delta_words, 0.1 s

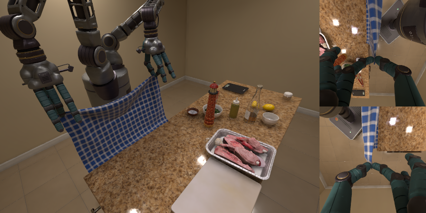R -485 372 587, 1 100 -1, 70 -2 -71, 0, tips 0 -20 232, 37 125 232, 0 9 234, -37 125 232. L -55 371 1012, 2 100 0, -71 2 71, 0, tips 0 21 231, 37 -124 232, 0 -6 232, -37 -136 228. Camera 1679, -3 53 84, 100 6 0

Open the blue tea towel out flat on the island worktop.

R left 3 down 1 away 2 tipaway 1 tipleft 1t500519492i500500500m500474488r500500500 L left 2 down 2 away 2 tipaway 1 tipleft 1t500484494i500500500m500521490r500494496
